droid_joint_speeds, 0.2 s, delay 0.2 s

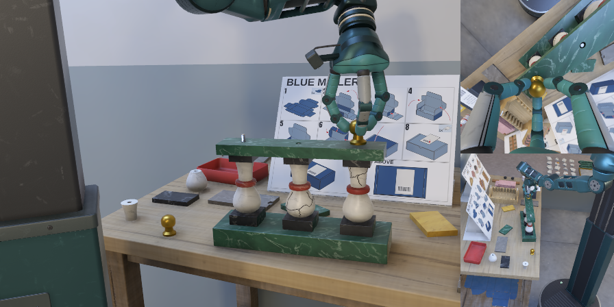R joints 82 58 37 -38 -109 -75, 96 -549 233, 1 0 -100, 97 -26 1, 26, tips 0 -21 151, 18 10 151, -18 11 151. Torso joints 812. Base. Camera -714 -151 428, 95 -20 -25, -22 -97 -6

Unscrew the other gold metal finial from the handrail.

[0.04, -0.58, 1.20, 0.33, 0.83, -1.99, 0.93, 0.000, 0.000, 0.000, -0.006, 0.000, -0.005, 0.002, -0.006, 0.000, 0.000, 0.000, 0.000, 0.00]
